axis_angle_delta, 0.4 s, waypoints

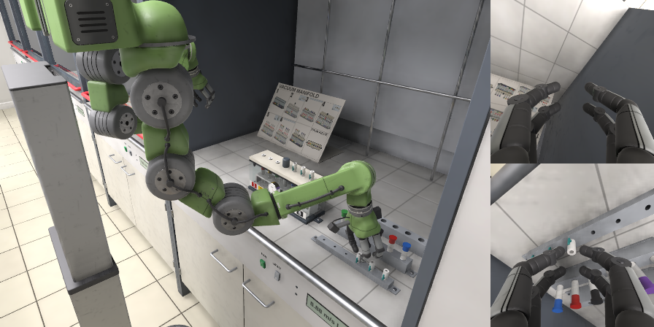R 520 -419 53, 24 -10 -97, 40 92 0, 21, tips 18 -18 146, 18 19 146, -18 19 146, -18 -19 146. L 510 443 270, 37 21 -91, -50 87 0, 36, tips 19 26 147, 18 -26 147, -18 -26 147, -18 26 147. Base. Camera -160 -802 695, 52 72 -46, 81 -59 -1

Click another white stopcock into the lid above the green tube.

right position: 0.0 0.1 -0.2; rotation: -0.98 -0.15 0.12 0.2; gripper: 1.5; thumb: 0.0 0.4 0.0; index: 0.0 -0.4 0.0; middle: 0.0 -0.4 0.0; ring: 0.0 0.5 0.0
left position: 0.0 0.0 0.0; gripper: 3.6; middle: 0.0 0.0 0.0; ring: 0.0 0.0 0.0
base: 0.0 0.0 0.0
